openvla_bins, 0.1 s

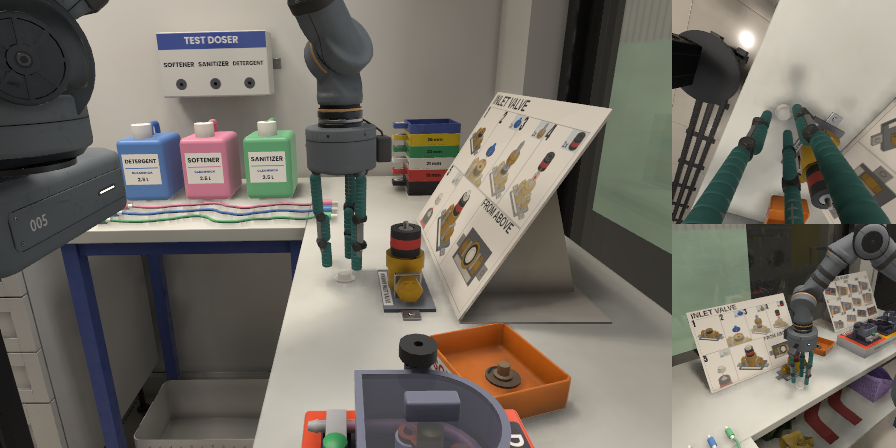R 13 49 711, 3 95 31, 32 -31 90, 38. Camera 311, -2 -95 -32

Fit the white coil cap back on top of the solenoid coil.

128 130 129 128 128 128 77
